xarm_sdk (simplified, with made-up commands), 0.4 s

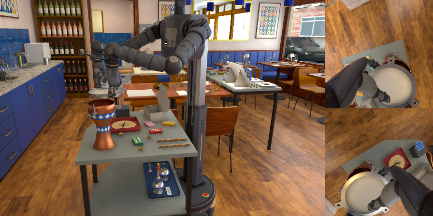R 565 -56 363, 2 74 -67, -4 -67 -74, 90, tips 15 -6 125, 24 100 126, 6 100 126, -10 40 66, -21 39 60. L 569 65 365, -3 -74 -68, -1 -68 74, 91, tips 15 6 125, 24 -100 126, 6 -100 125, -10 -40 66, -22 -39 60. Base. Camera 1029 1344 666, -51 -81 -30, -85 53 0
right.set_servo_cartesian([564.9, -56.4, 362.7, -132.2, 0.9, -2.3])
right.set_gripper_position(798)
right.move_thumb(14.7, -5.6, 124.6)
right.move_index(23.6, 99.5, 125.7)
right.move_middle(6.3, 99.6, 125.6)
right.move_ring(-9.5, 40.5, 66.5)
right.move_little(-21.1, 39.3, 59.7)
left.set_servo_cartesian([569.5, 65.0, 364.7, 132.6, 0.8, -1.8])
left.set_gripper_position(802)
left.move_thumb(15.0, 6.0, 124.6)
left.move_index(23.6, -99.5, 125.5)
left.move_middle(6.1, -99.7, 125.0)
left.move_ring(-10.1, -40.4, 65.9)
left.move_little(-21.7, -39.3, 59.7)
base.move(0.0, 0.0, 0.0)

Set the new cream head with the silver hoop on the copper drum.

right.set_servo_cartesian([564.6, -51.4, 363.6, -131.0, 0.7, -2.2])
right.set_gripper_position(662)
right.move_thumb(14.8, -6.1, 124.5)
right.move_index(22.9, 92.5, 126.3)
right.move_middle(6.7, 92.3, 126.2)
right.move_ring(-9.6, 40.5, 66.6)
right.move_little(-20.8, 39.2, 60.1)
left.set_servo_cartesian([569.1, 58.4, 365.6, 131.4, 0.6, -2.0])
left.set_gripper_position(666)
left.move_thumb(15.0, 5.6, 123.9)
left.move_index(22.9, -95.4, 126.2)
left.move_middle(6.2, -88.5, 126.1)
left.move_ring(-10.1, -40.4, 66.0)
left.move_little(-21.5, -39.3, 59.8)
